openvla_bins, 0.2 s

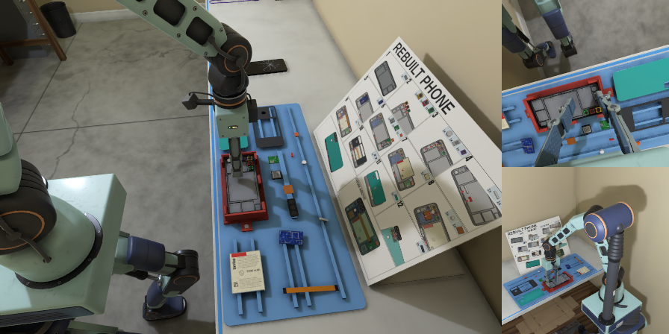R -35 -17 697, 2 62 78, -11 -78 62, 50. Camera 578, -3 -63 -78

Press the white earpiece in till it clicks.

129 135 122 128 128 128 154
